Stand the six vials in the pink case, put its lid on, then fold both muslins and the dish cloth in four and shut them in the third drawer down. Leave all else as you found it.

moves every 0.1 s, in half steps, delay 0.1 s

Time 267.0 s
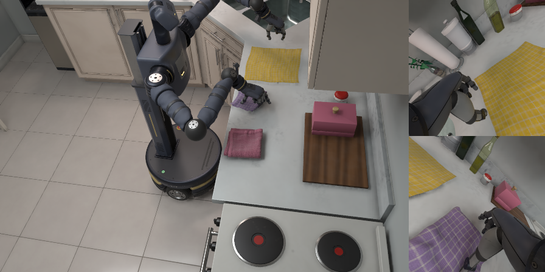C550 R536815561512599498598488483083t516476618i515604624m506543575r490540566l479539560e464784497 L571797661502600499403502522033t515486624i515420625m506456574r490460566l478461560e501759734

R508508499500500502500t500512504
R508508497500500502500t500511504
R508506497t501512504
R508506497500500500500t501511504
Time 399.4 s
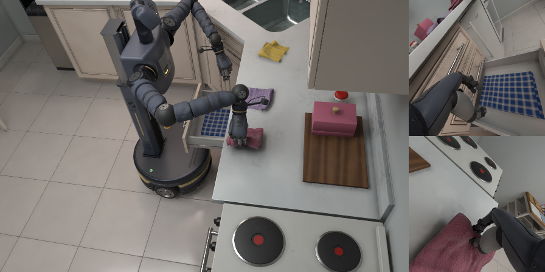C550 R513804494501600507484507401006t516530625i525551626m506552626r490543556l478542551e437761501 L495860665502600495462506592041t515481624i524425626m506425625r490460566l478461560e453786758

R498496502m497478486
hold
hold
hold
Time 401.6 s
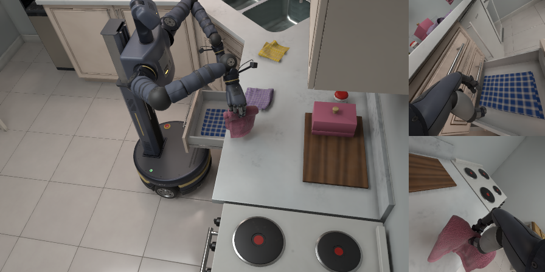C550 R513779513500600496522496403006t517530625i526551626m507551626r490543556l478542551e434742507 L495860665502600495462506592041t515481624i524425626m506425625r490460566l478461560e453786758

R497490510498494500500
hold
R500498502
hold
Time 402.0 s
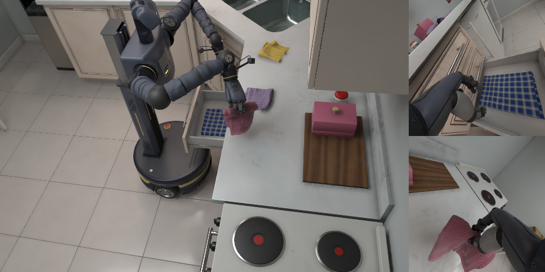C550 R513777515501600494527494404006t518531625i526552626m507551626r490543556l478542551e433742507 L495860665502600495462506592041t515481624i524425626m506425625r490460566l478461560e453786758

hold
hold
hold
hold
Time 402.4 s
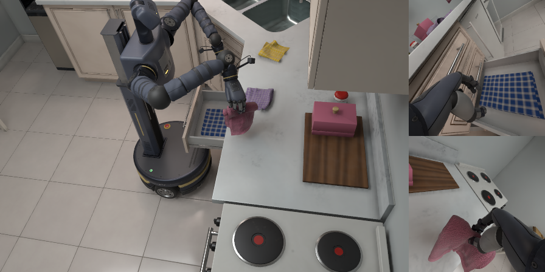C550 R513777515501600495526495404006t518531625i526552626m507551626r490543556l478542551e433742507 L495860665502600495462506592041t515481624i524425626m506425625r490460566l478461560e453786758

hold
R498500502500498500500
R496500513500494500500
R490498526500490498500e488486502
R484498541500484498500e480478503
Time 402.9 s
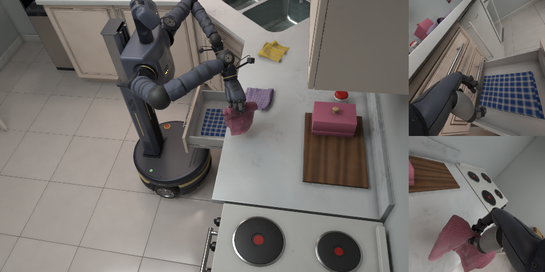C550 R512777516501600495528495404006t518531625i526552626m507551626r490543556l478542551e433742507 L495860665502600495462505592041t515481624i524425626m506425625r490460566l478461560e453786758

R480500554500478500500e482482503
R478500560500476500500
R478500558498478500500
R478500558498478500500
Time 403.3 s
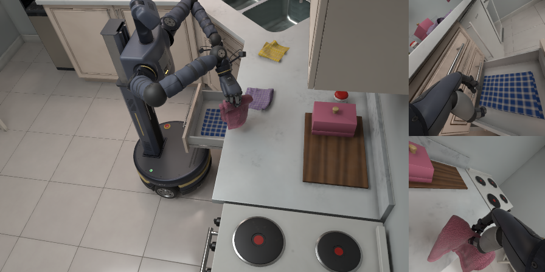C550 R508777527503600495542494409006t518531625i526552626m507551626r490543556l478542551e430738507 L495860665502600495462506592041t515481624i524425626m506425625r490460566l478461560e453787758

R476500560500476498500
R476500560500476498500
R478500558500476500500
R480500557500478500500
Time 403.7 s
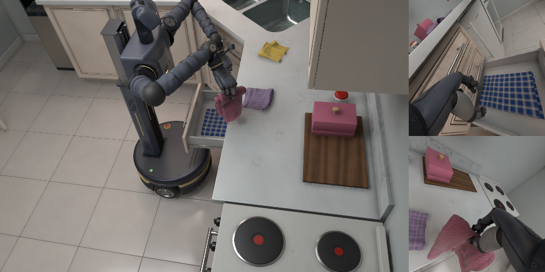C550 R503777540505600494556492418006t519531625i526552626m507550626r490543556l478542551e429737507 L495860665502600495462506592041t515481624i524425626m506425625r490460566l478461560e453787758

R478500558500478500500
R478500558500476500500
R478500560500476500500
R478504560500476498500e504486512
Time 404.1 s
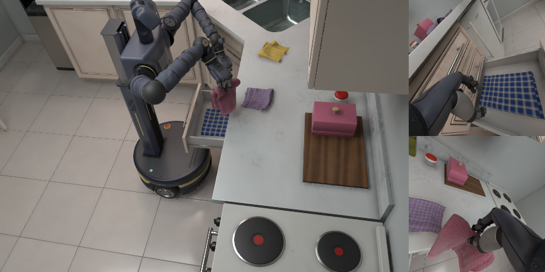C550 R499777552506600494570492429005t520531625i526552626m507550626r490543556l478542551e429735509 L495860665502600495462506592041t515481624i524425626m506425625r490460566l478461560e453787758

R480510557500478498500m497480487e506486513
R484518559500478500500e514490514
R487526561500478502500
R489534560500478500500
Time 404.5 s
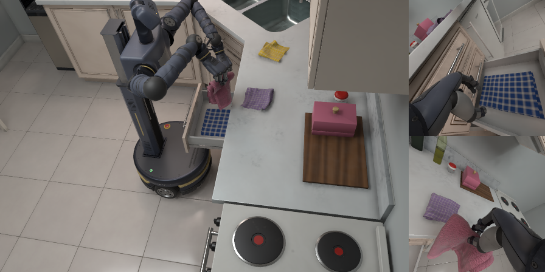C550 R495779565508600495581491441005t521531625i526552626m506549626r490543556l478542551e431733511 L495860665502600495462506592041t515481624i524425626m506425625r490460566l478461560e453786758

R489538560500478500500
R489538560500476500500
R489536560502476500500
R489538560502478500500
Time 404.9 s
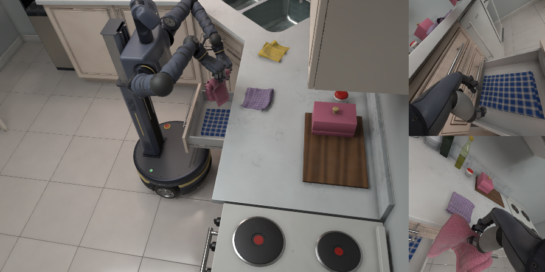C550 R492787578508600496589491456005t521531625i526552626m506549625r490543556l478542551e438733516 L495860665502600495462505592041t515481624i524425626m506425625r490460566l478461560e453786758

R491538560500478500500
R490540558500478500500
R490542554500480500500
R493548548502484500500
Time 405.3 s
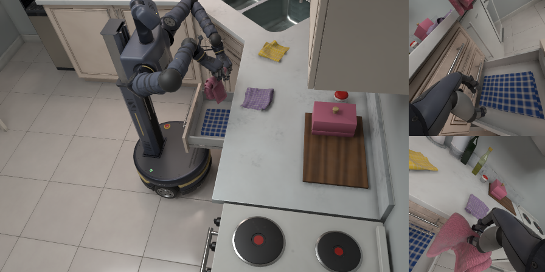C550 R490795591509600497595491471005t522531625i526552626m506548625r490543556l478542551e446733522 L495860665502600495462505592041t515481624i524425626m506425625r490460566l478461560e453786758

R496556539
R499562533500496502500
R500566526
R500566524500500502500
